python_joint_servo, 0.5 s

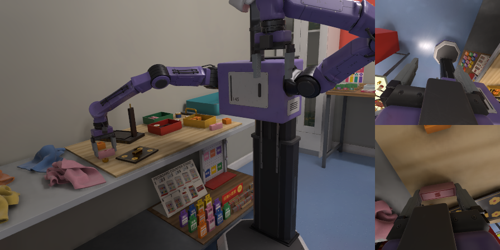R joints 103 12 -44 54 68 -73 66, 557 -549 40, 0 0 -100, -100 10 0, 84. L joints 159 59 62 115 4 -135 104, 350 240 409, 0 0 -100, 0 -100 0, 94. Torso joints 732. Base. Camera 1107 664 510, -65 -71 -28, -72 69 -8
right.servo_j([1.792, 0.214, -0.776, 0.951, 1.181, -1.277, 1.147])
right.gripper.move(0.084)
left.servo_j([2.776, 1.025, 1.075, 1.999, 0.073, -2.361, 1.815])
left.gripper.move(0.094)
torso.move(0.732)
base.move(0.000, 0.000, 0.000)

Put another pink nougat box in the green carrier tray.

right.servo_j([1.914, 0.238, -0.848, 0.998, 1.183, -1.375, 1.207])
right.gripper.move(0.074)
left.servo_j([2.775, 1.024, 1.076, 2.000, 0.071, -2.358, 1.815])
